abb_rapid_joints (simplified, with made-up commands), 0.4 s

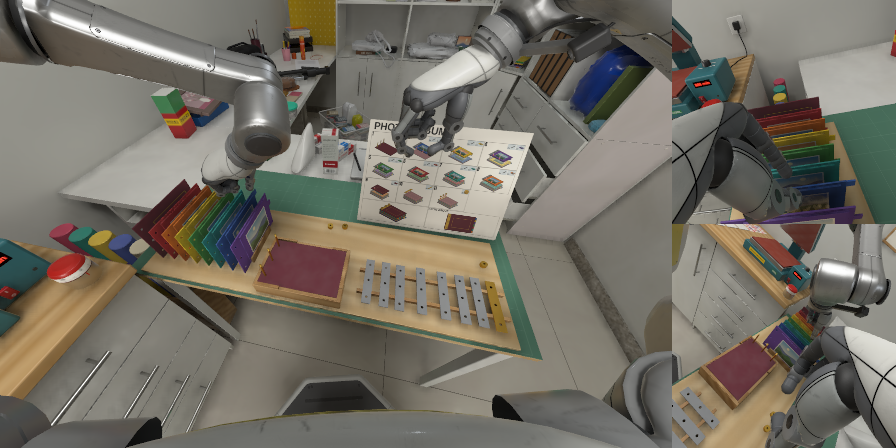R joints 74 74 -33 126 125 -77 -14, 470 -170 338, 0 0 -100, 0 100 0, 11, tips 16 31 122, 18 70 124, 7 47 80, -11 43 71. L joints 113 52 -102 113 -95 100 -6, 551 189 218, 37 0 -93, 0 -100 0, 5, tips 16 -35 135, 17 -65 135, 7 -47 80, -11 -43 72. Torso joints 621. Base. Head -3 49. Camera 135 -10 549, 66 -3 -75, -5 -100 0
T_ROB_R: MoveAbsJ [73.5,73.5,-32.7,126.1,125.0,-77.4,-13.8], v10, fine, tool0;
T_ROB_R: g_MoveTo 11.4;
T_ROB_R: Set_thumb [16.5,31.1,122.0];
T_ROB_R: Set_index [18.3,70.5,123.9];
T_ROB_R: Set_middle [6.6,47.0,80.1];
T_ROB_R: Set_ring [-10.7,43.3,71.3];
T_ROB_L: MoveAbsJ [112.7,52.2,-101.8,112.9,-95.3,100.3,-5.7], v10, fine, tool0;
T_ROB_L: g_MoveTo 4.9;
T_ROB_L: Set_thumb [16.0,-35.2,134.7];
T_ROB_L: Set_index [17.1,-65.2,135.4];
T_ROB_L: Set_middle [6.6,-47.3,80.4];
T_ROB_L: Set_ring [-10.8,-43.4,71.8];
Set_torso [621.2];
Set_base [0.0,0.0,0.0];
Set_head [-2.9,48.7];

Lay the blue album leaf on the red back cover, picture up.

T_ROB_R: MoveAbsJ [73.6,73.3,-32.8,126.1,124.9,-77.4,-13.6], v150, fine, tool0;
T_ROB_R: g_MoveTo 11.2;
T_ROB_R: Set_thumb [16.0,31.4,121.6];
T_ROB_R: Set_index [18.2,70.5,123.9];
T_ROB_R: Set_middle [6.5,46.3,80.4];
T_ROB_R: Set_ring [-10.7,43.2,70.6];
T_ROB_L: MoveAbsJ [112.5,52.4,-101.8,112.8,-95.5,100.2,-5.9], v60, fine, tool0;
T_ROB_L: g_MoveTo 5.4;
T_ROB_L: Set_thumb [15.7,-35.2,134.7];
T_ROB_L: Set_index [16.8,-66.3,135.6];
T_ROB_L: Set_middle [6.5,-47.5,80.8];
T_ROB_L: Set_ring [-10.9,-43.4,71.7];
Set_base [-13.9,81.9,-6.9];
